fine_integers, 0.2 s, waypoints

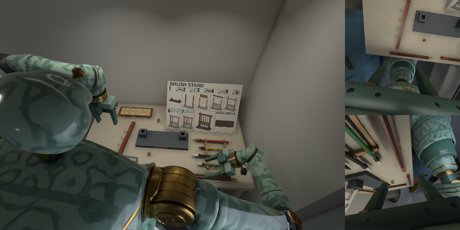R 329 -369 108, -6 73 -68, -100 -9 0, 70. L 349 73 337, 0 0 -100, 0 -100 0, 60. Base. Camera -71 -253 893, 66 10 -74, 16 -99 2
32900,-36861,10804,-18167,16650,7939,7049,34889,7315,33699,-31407,17,45,6039,0,0,0

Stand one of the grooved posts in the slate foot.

32811,-36934,7765,-18219,16725,7913,4549,34901,7312,33704,-31406,18,48,6039,2,-2,0
